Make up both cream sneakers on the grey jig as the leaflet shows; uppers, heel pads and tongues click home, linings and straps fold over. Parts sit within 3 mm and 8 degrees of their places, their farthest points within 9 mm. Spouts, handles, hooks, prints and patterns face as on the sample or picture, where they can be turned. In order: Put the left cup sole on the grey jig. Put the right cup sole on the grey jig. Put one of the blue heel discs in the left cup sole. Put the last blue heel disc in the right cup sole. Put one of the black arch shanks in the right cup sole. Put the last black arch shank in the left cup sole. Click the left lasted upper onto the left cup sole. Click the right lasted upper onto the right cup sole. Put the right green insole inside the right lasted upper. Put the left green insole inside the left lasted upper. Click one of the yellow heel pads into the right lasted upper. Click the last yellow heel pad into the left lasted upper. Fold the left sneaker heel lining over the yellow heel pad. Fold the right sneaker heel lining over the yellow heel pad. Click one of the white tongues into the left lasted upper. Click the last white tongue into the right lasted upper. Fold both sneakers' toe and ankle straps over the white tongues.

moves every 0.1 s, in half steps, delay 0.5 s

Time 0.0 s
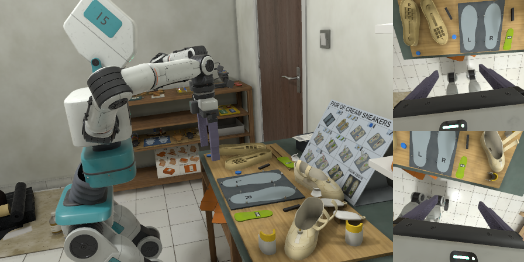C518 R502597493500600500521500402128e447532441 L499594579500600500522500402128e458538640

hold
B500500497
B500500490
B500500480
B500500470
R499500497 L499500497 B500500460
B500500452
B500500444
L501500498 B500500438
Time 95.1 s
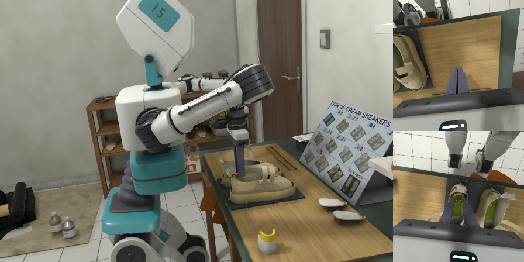C518 R528634528500600499486501599026e533541458 L541635618500600500486500599002e482569665

R500514500
R500514500
R500518500
R500522500
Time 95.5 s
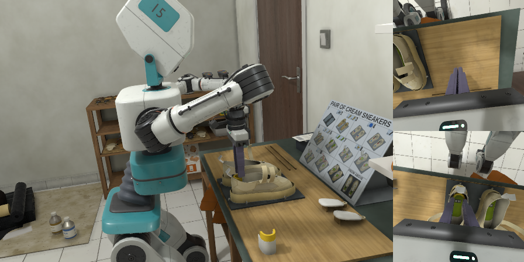C518 R527635528500600499486501599026e533541458 L541635618500600500486500599002e482569665

R498528499
R499530497
R499530497
hold
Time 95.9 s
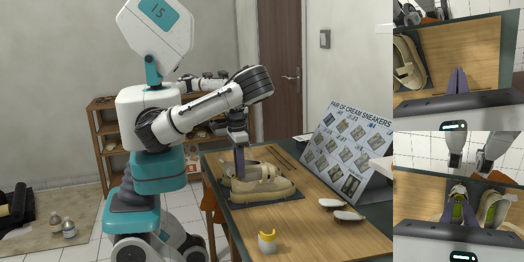C518 R527636528500600500486500599026e534542458 L540635618500600500486500599002e482568665

hold
R499506497
R500484496500498500500
R503468477501486498500
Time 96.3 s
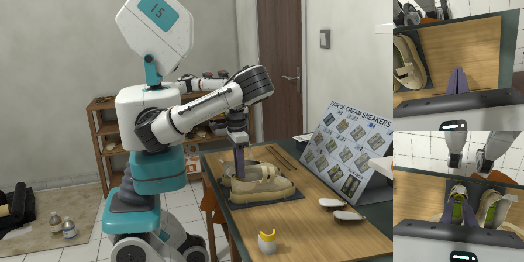C518 R528636528500600500486500599025e534542458 L540635618500600500486500599002e482569665

R505462453501470498537
R507478428500456500500e471500420
R512496410499444502500e463514403
R512508401500440500500e455530402
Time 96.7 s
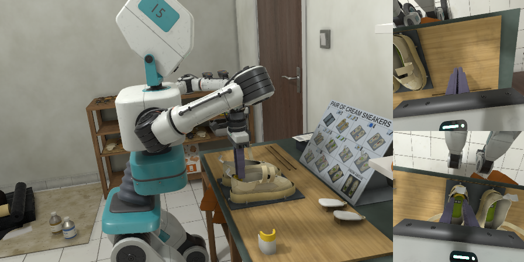C518 R527636527500600499486501599026e534542458 L541635618500600500486500599002e482569665

R513516399498438499500e450540403
R513518399498438499500e439540407
R513518399497438501500e433540415
R513516399497438501500e426544420
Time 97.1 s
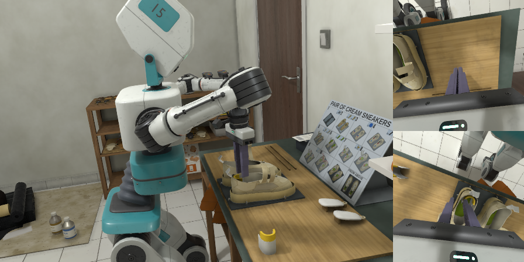C518 R529630515500600500461500592040e529541446 L541635618500600500486500599002e482569665

R513518399497438501500e421544429
R513518399498438499500e418544441
R513516402498438499500
R512514414498444499500
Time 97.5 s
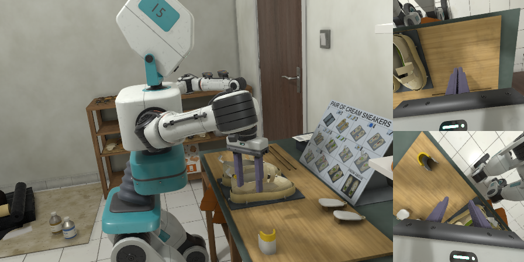C518 R532633493500600500423500564063e517549423 L541635618500600500486500599002e482568665

R510512427497454501500
R507508445497468501500
R506506465498478499500
R504504484
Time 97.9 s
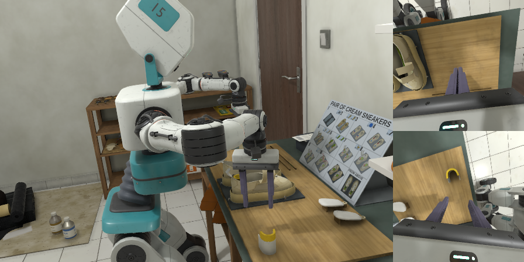C518 R534637470500600501402500521063e499559407 L541635618500600500486500599002e482568665

hold
R500500500
hold
R500502500
